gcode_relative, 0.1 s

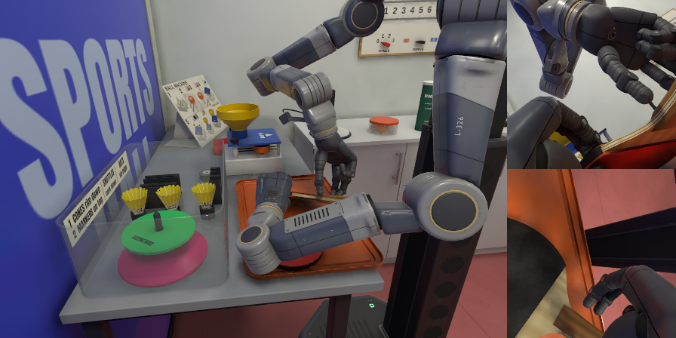R 227 46 95, 19 48 -86, -79 -44 -42, 46, tips 15 16 124, 24 77 125, 6 77 125, -10 41 66, -21 40 59. L 326 11 83, -26 -82 -52, 18 48 -86, 8, tips 14 -32 124, 23 -55 125, 6 -56 125, -10 -43 56, -22 -42 51. Base. Camera 450 653 435, -7 -91 -40, -100 9 -3

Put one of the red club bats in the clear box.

T1 G91 G1 X5.9 Y-12.9 Z13.9 A0.1 B2.0 C-3.7 S45.6
T2 G91 G1 X1.3 Y0.6 Z9.1 A0.5 B-0.9 C0.5 S0.0
